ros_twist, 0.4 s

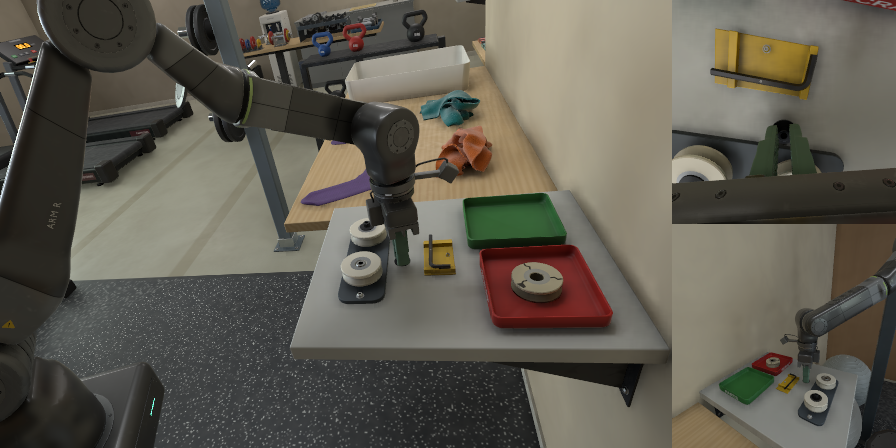R 638 133 33, 0 0 -100, -11 -99 0, 11. Camera 495 -420 467, 7 85 -52, 96 -19 -19

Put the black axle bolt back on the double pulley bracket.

twist: {linear: {x: -0.117, y: -0.002, z: 0.080}, angular: {x: 0.00, y: -0.01, z: -0.18}}
gripper: {position: 0.000}
